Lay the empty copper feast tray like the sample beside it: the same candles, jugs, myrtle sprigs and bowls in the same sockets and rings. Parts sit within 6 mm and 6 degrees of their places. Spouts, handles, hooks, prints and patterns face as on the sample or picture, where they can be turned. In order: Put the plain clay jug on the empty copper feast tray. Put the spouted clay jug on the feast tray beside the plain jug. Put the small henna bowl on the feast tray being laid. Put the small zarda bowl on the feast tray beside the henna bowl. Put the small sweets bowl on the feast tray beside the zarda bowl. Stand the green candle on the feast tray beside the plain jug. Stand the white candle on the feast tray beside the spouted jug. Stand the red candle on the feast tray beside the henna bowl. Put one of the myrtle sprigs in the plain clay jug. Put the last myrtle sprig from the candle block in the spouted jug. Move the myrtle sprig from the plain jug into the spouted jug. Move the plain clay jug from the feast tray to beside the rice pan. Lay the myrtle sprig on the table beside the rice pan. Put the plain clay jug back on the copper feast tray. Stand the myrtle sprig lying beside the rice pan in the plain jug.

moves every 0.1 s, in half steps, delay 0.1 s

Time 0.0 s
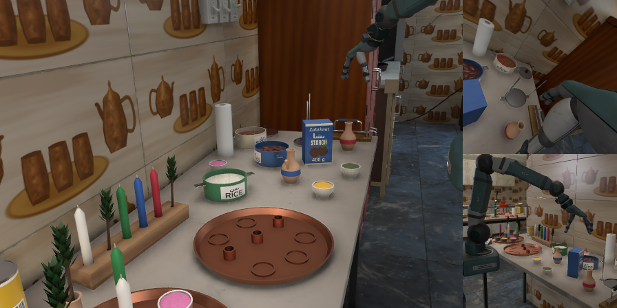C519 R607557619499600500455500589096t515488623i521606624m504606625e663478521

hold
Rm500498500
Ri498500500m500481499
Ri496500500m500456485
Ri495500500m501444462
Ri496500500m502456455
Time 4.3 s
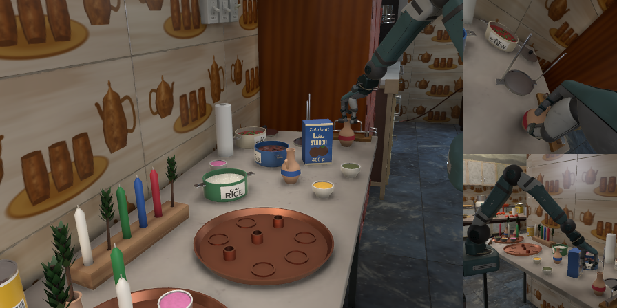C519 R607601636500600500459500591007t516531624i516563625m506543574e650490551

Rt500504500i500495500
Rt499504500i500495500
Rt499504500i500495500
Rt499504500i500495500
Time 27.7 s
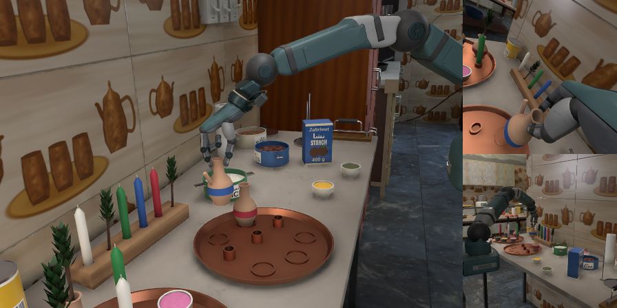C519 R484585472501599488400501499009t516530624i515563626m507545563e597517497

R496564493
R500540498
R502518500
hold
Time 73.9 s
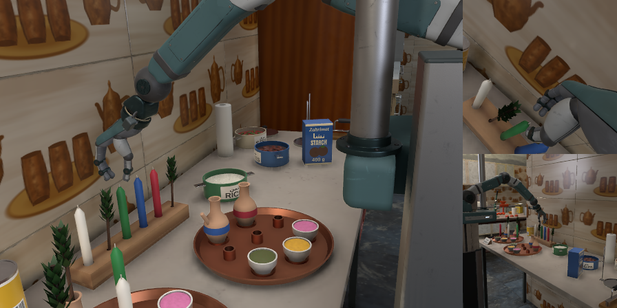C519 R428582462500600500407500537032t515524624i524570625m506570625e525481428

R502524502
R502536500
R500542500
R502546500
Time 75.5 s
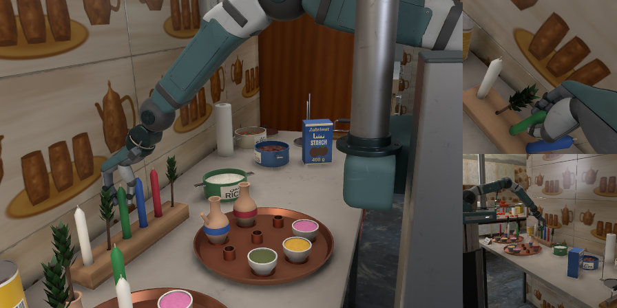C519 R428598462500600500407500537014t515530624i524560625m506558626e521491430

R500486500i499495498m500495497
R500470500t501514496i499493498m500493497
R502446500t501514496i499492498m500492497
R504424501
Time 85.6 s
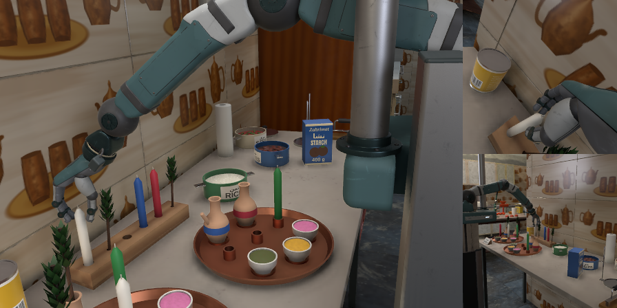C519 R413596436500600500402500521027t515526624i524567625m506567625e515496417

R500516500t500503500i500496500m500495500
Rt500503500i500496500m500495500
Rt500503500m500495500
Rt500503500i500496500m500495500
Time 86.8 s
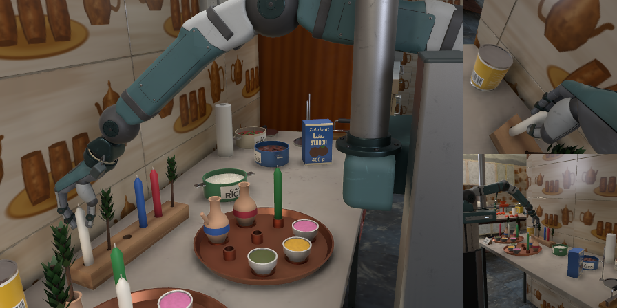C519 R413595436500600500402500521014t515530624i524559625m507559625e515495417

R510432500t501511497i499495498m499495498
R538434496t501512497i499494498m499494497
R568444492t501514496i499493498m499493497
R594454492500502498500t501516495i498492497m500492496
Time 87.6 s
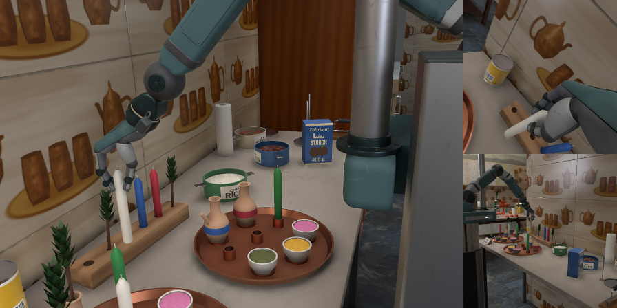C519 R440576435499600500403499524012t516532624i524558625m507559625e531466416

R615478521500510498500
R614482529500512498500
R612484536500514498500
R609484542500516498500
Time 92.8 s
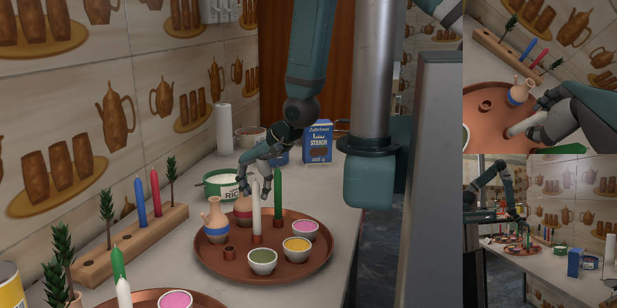C519 R507597467500600500422500563030t515524624i524569625m506569625e549458437

R498428500
R481428506
R462440514500498500500
R436454524500494500500
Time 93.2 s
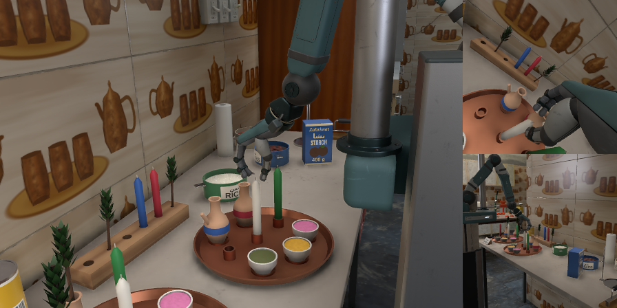C519 R505585467500600500422500562032t515523624i524570625m506570625e556451431

R414466530500494500500
R403474533500494500500
R401480533500494500500
R401486533500494500500
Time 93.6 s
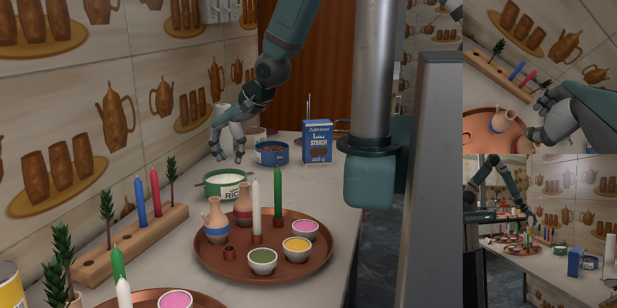C519 R489577473500600500419500559032t515523624i524570625m507570625e554451430

R401490533500494500500
R401494533500494502500
R401496533500494502500
R401500533
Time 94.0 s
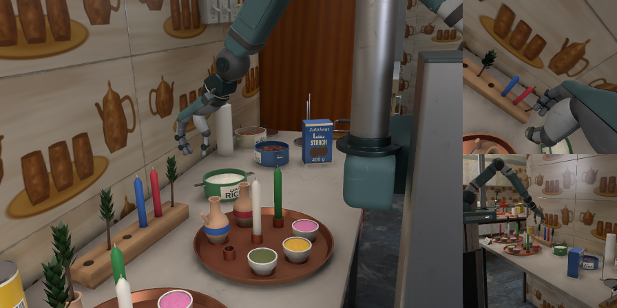C519 R469575480501600499417501556032t515523624i524570625m507570625e546459433

R401506533500496502500
R410518531502496502500
R426528526502496502500
R454532514
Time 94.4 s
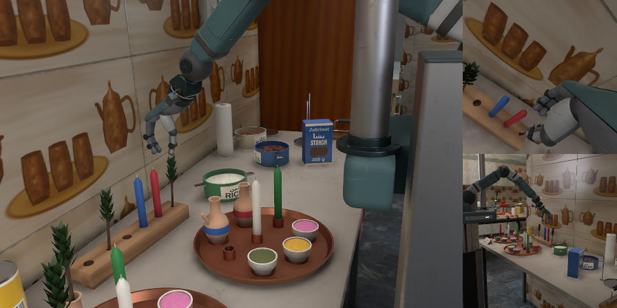C519 R449576487501600499415501553032t515523624i524570625m507570625e536472437

R479530506500500502500
R494518501
R500508500
hold
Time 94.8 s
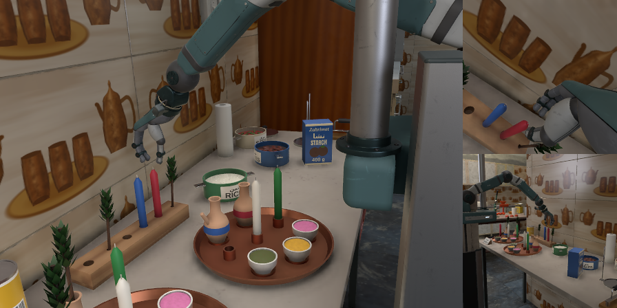C519 R442582489500600500415500552032t515523624i524570625m507570625e531480439

hold
R502510500
R502524500
R502538500
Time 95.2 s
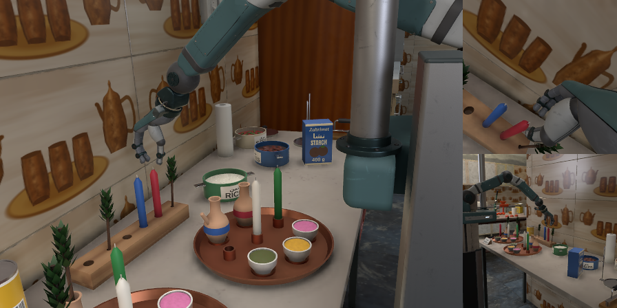C519 R442584489500600500415500552032t515523624i524570625m507570625e530481440

R500542500
R500546500
R500546500t500505500i500495500m500495500
R502540500
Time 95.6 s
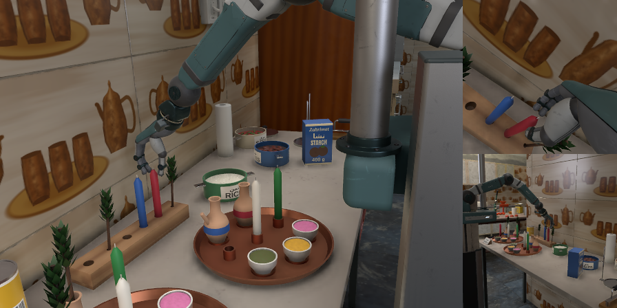C519 R442593489500600500415500552032t515523624i524570625m507570625e528487441

R502532500m500495500
R500516500t500504500i500495500m500495500
Rt500504500i500495500m500495500
Rm500495500
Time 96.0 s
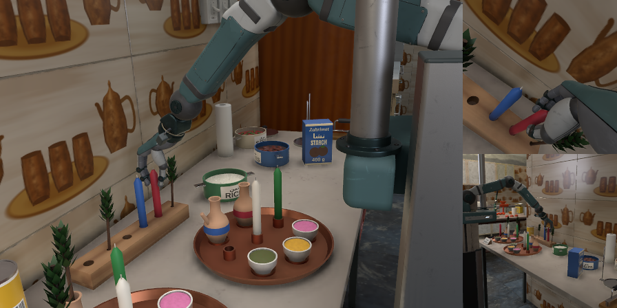C519 R442598489500600500415500552022t515528624i524565625m506564625e527490442

Rt500504500i500495500m500495500
Rt500499500i500495500m500495500
Rt500501500i499499500m500499500
Rt501509498i499497499m500497498
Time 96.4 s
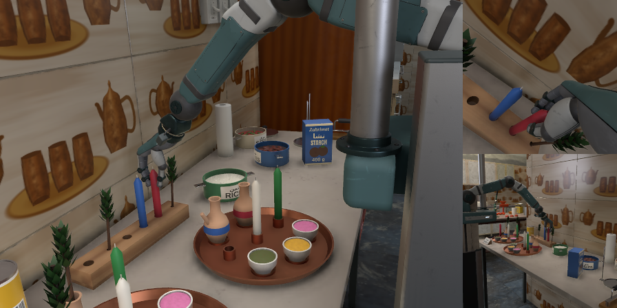C519 R442598489500600500415500552015t515529625i525559626m507559626e527490442

Rt502518495i498495498m499494497
R502498500t502523492i498491496m499491495
R500486500t502520492
R500470500t502520493i498489496m500489495
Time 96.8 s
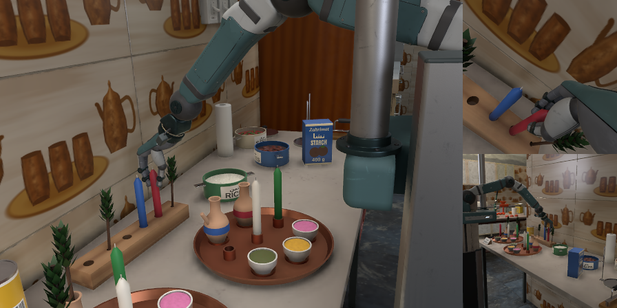C519 R442598489500600500415500552012t515533624i524560625m506559625e527489441

R502446498
R504424497t501519493
R516410488
R530406475
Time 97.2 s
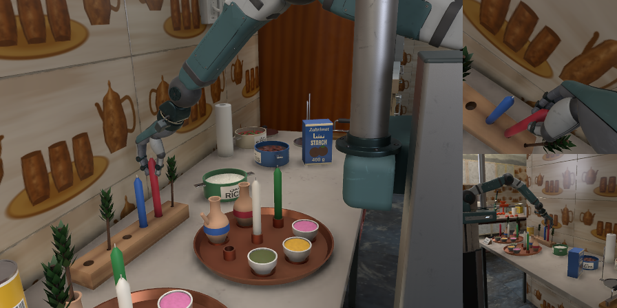C519 R443588489500600500415500552012t516533624i524560625m507559625e530483440

R547416460500498500500
R561430448
R574448442500498498500
R579460436500496498500
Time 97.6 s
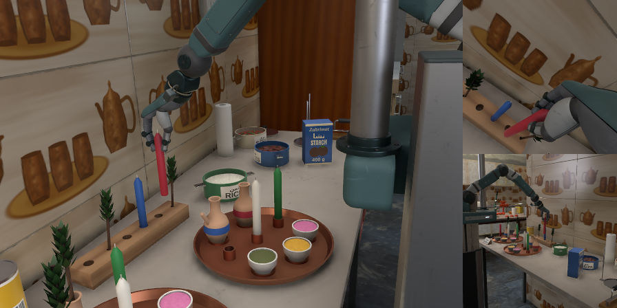C519 R453569480499600500414499551012t516533624i524560625m507559625e542461432

R582472434
R584480431500496498500
R583488429
R583498429498496498500
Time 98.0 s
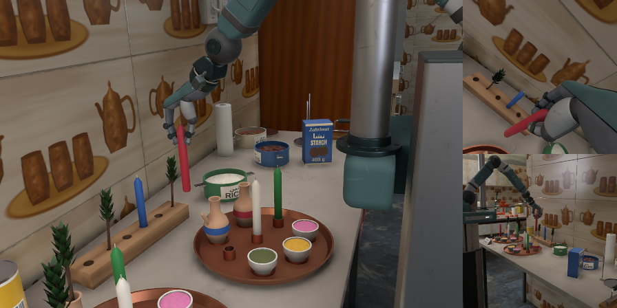C519 R468564468499600501413499549012t516533624i524560625m507559625e551452425

R582514432500496498500
R577530437500496498500
R559552451500496498500
R540566467
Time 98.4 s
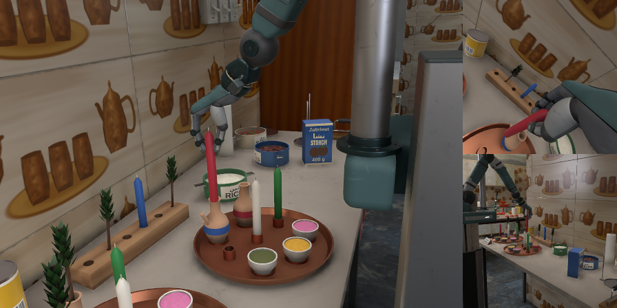C519 R485566454499600500412499547012t516533624i524560625m507559625e560445419

R521562481
R507544492
R502522498
hold
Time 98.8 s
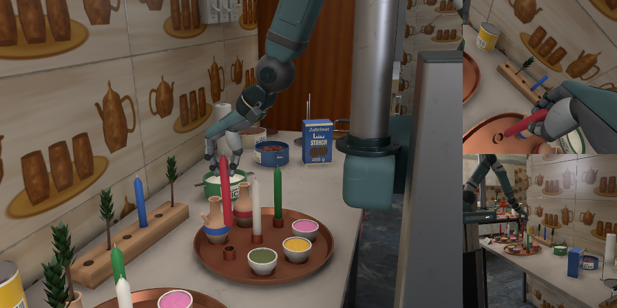C519 R490579450500600500411500546012t516533624i524560625m507559625e554448421

R500500500500500500500
R500500500
R500502500
R500516500
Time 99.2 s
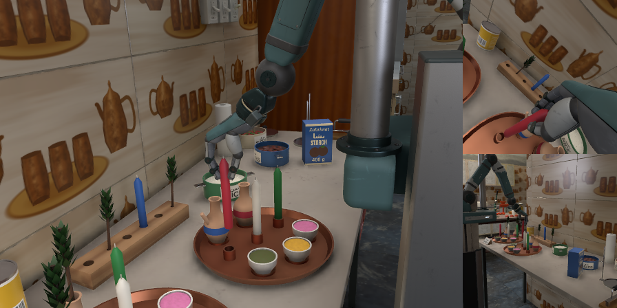C519 R490579450500600500411500546012t516533624i524560625m507559625e554449421

R498532502
R497550505
R497556505
R498546502
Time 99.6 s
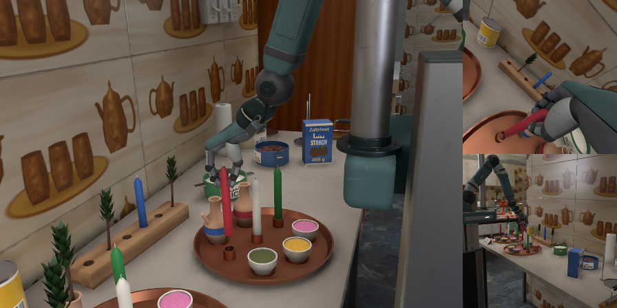C519 R489587450500600500411500546012t516533624i524560625m507559625e547454425

R500530502
R502518500
R502516500t500520493
R504520497
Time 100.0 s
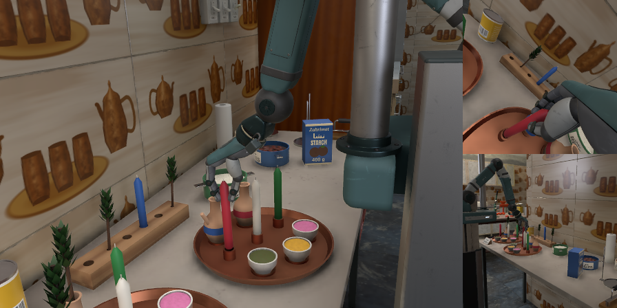C519 R489593451500600500411500546012t516533624i524560625m507559625e543458427

R505526495
R505528495
R503528495
R502518498
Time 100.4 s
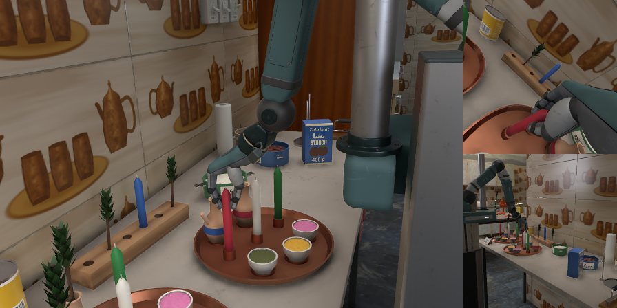C519 R490598450500600500411500546012t515533624i524560625m507559625e541461428

R502508500
hold
hold
R502506500
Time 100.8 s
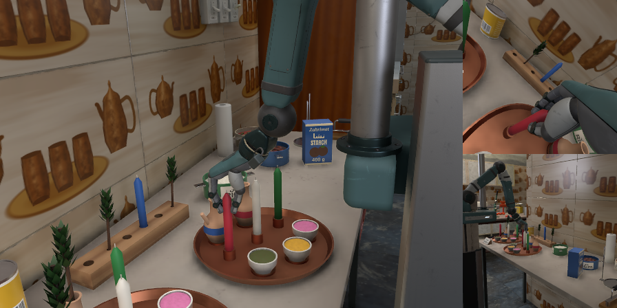C519 R490599450500600500411500546012t514533624i524559625m507559625e539462429

R502508498
hold
R502508500
R500504500
R500500500t501515496i499493498m499492497
R500498500t500505499i500498499m500497499
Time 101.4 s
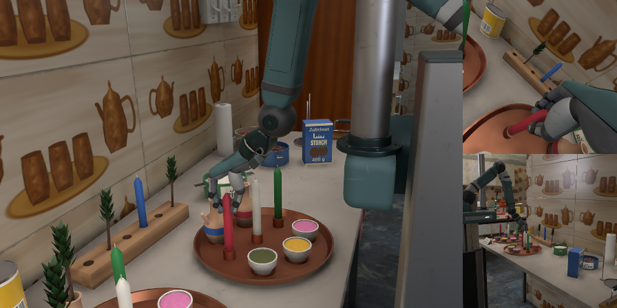C519 R490599450500600500411500546012t514533624i524559625m507559625e539462429

Rt500499500i500501500m500501500
Rt500497500i500503500m500503500
Rt500495500i500505500m500505500
Rt500492500i500509500m500510500
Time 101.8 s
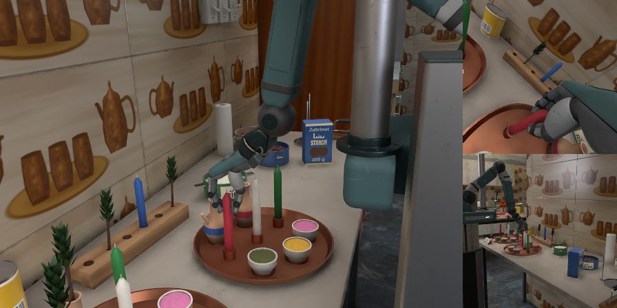C519 R490599450500600500411500546018t514529624i524562625m507562625e540462429

Rt501495500
Ri500504500m500505500
R500496500
R500482500
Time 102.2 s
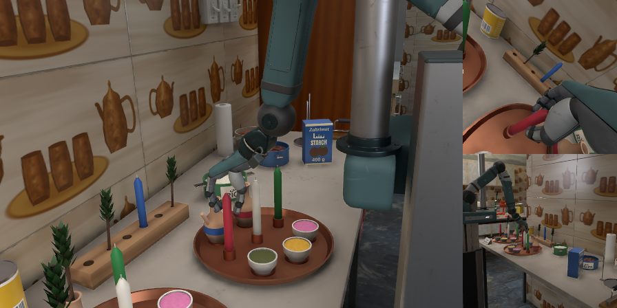C519 R490599450500600500411500546030t515524624i524569625m507569626e540462429

R500462500t500495500i500505500m500505500
R500436500t500492500i500508500m500508500
R497420505
R483424526500504500500
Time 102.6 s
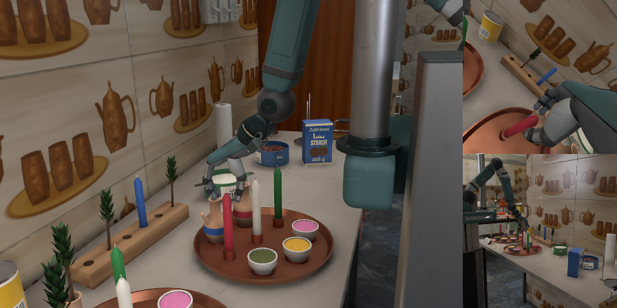C519 R490587450500600500411500546043t515518624i524576625m507576626e548454425

R466436550500508500500
R448452572500510500500
R438464586500510500500
R436474593500510500500
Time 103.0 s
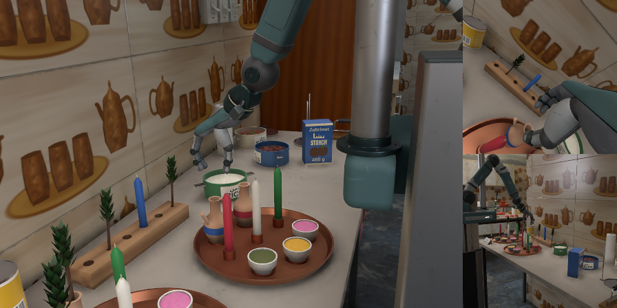C519 R480577463500600500414500551046t515516624i524577625m507577626e551452426

R434478596500508500500
R434482596500508500500
R434486596500508502500
R435492598502508502500
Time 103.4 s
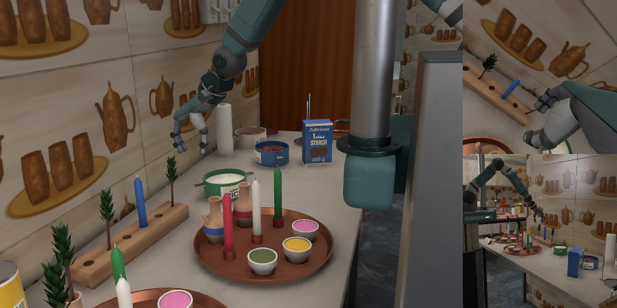C519 R466573483500600499418501557046t515516624i524577625m507577626e545460434

R436498595502506502500
R439510590500506502500
R447522579500506502500
R466530552
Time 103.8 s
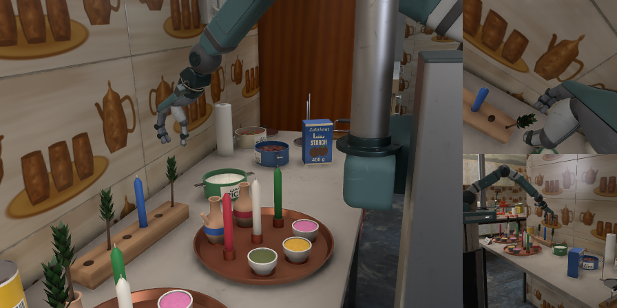C519 R455574499500600499420501560046t515516624i524577625m507577626e540470441

R485532524
R497522507
hold
hold
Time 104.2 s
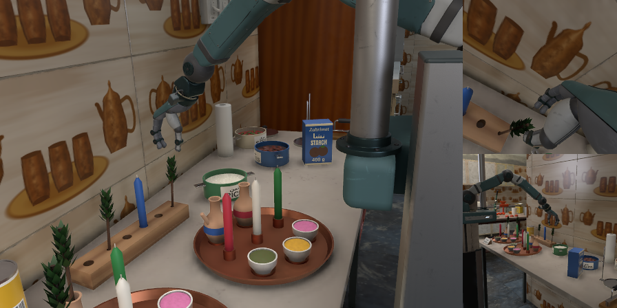C519 R452579505500600500421500561046t515516624i524577625m507577626e536478445

R500500498500500500500
hold
R500502500
R501512504
R499524506
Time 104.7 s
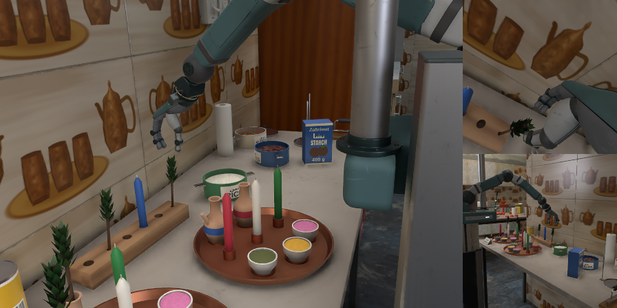C519 R451579505500600500421500561046t515516624i524577625m507577626e536479445

R499538504
R498546500
R500548500
R500546500t500506500i500495500m500494500
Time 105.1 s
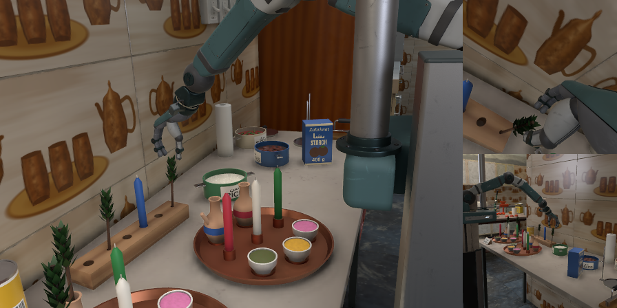C519 R451587505500600500421500561046t515516624i524577625m507577626e533485447

R502542500
R502534500t500506500i500495500
R500518500t500505500i500495500m500494500
R500506500t500504500i500495500m500494500
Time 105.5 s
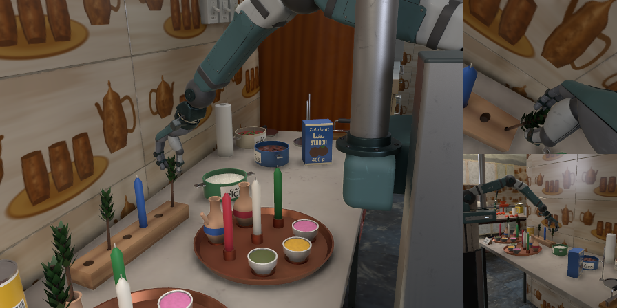C519 R451595505500600500421500561035t515522624i524572625m507572626e532489448

Rt500504500i500495500m500494500
Rt500504500i500495500m500494500
Rt500499500i500495500m500499500
Rt500501500i499500500m500498499
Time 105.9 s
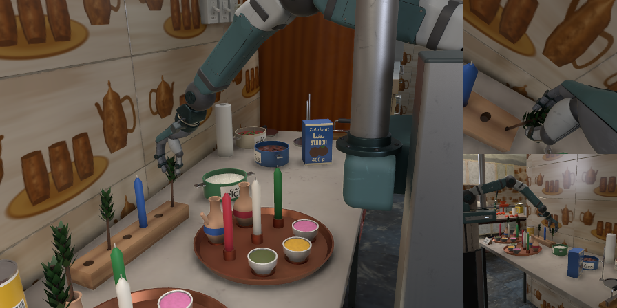C519 R451596505500600500421500561027t515525625i524567625m507566626e532489448

hold
hold
R500486500
R500472500
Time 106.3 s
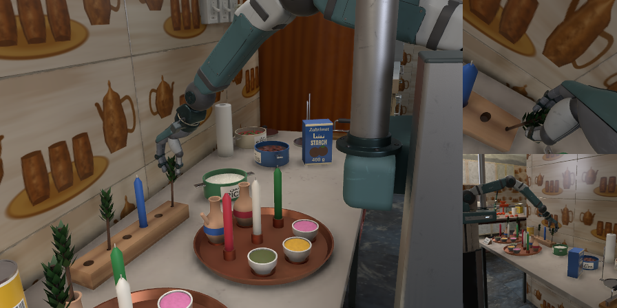C519 R451596505500600500421500561028t515524625i523567625m507566625e532489448

R502450500
R506434499
R523424493
R542424487502498498500
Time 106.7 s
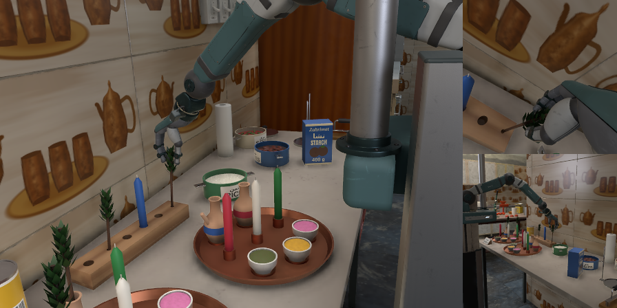C519 R451586505500600500421500561028t515524625i523567625m507566625e534483447

R563428481504498497500
R579436477505498497500
R587444476505498497500
R591448475505498495500
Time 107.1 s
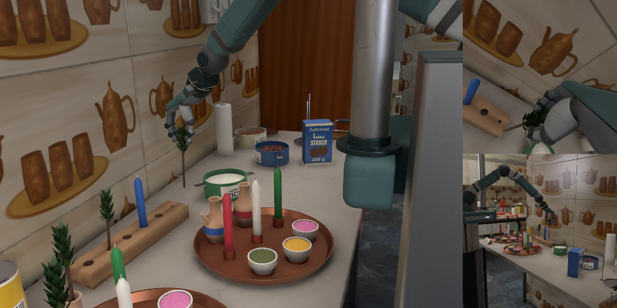C519 R465570501501600503420499560028t515524625i523567625m507566625e546463440

R592452472505498495500
R594456472505500495500
R596462472505500495500
R595470474505500495500
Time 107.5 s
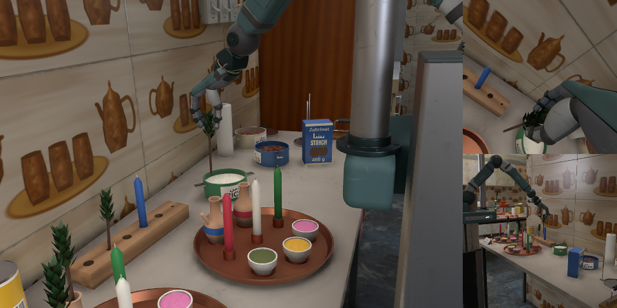C519 R482562496503600507419498559028t515524625i523567625m507566625e556452434

R583486478
R568502482503500495500
R543518491
R522526497
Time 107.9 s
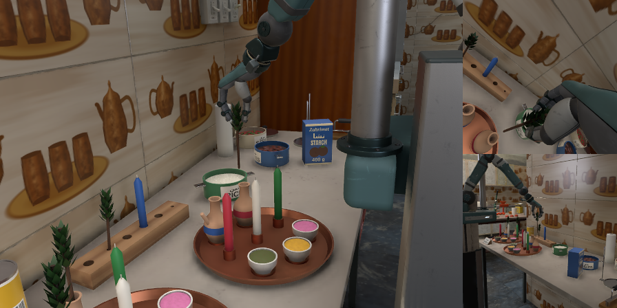C519 R500559491505599510419498559028t515524625i523567625m507566625e567444428

R508520500
hold
hold
hold
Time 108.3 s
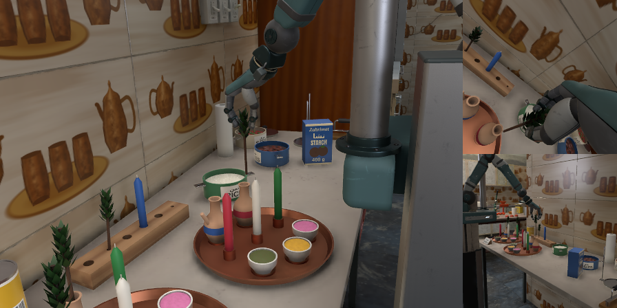C519 R502562491506599510419499559028t515524625i523567625m507566625e567445429

R498512498498504502500
R495526497497506505500
R495536497496506503500
R496536499496506503500
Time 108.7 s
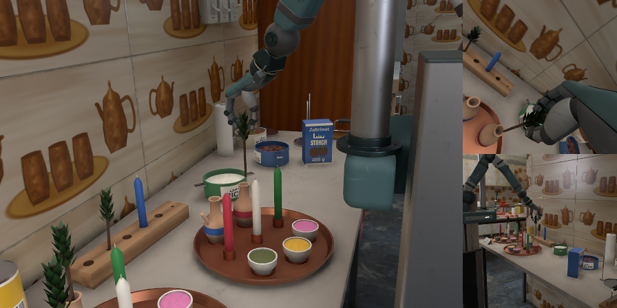C519 R501565490505600509421498561028t515524625i523567625m507566625e564447431

R498538500496504503500
R500536500
R502538500
R502536498
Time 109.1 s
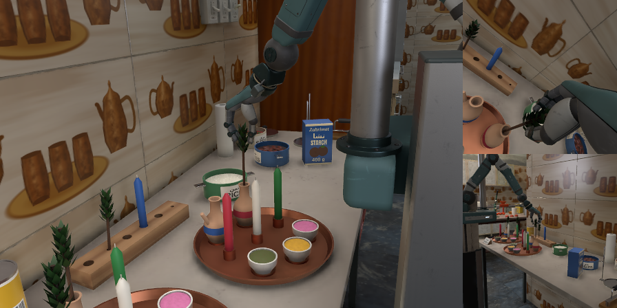C519 R501572490504600507422498563028t515524625i523567625m507566625e561449434

R504534497
R505528497500500500500
R504520499
R502516500
